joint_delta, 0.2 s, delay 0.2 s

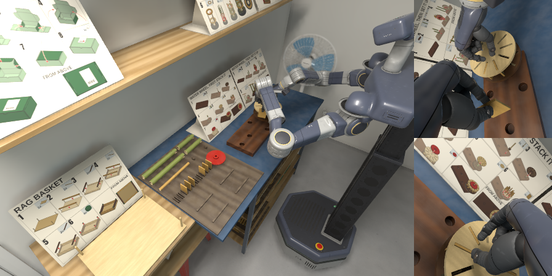R joints 25 64 -73 101 34 -85 50, 521 -28 171, 5 1 -100, 97 24 5, 5, tips 15 32 124, 15 61 125, 7 44 71, -10 40 64, -21 39 58. L joints 49 83 -73 95 99 -73 -26, 484 125 238, 0 0 -100, -35 94 0, 0, tips 15 -40 124, 16 -56 126, 7 -44 69, -10 -41 61, -21 -40 55. Torso joints 629. Base. Camera 80 1133 990, 46 -58 -67, -80 -60 -2

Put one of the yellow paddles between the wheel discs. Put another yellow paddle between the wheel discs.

R632516543548653537290501t500500500i500500500m499500502r500500501l501500500 L393548445545342595840500t502495499i500505498m500500500r500501500l500500500 B500500500
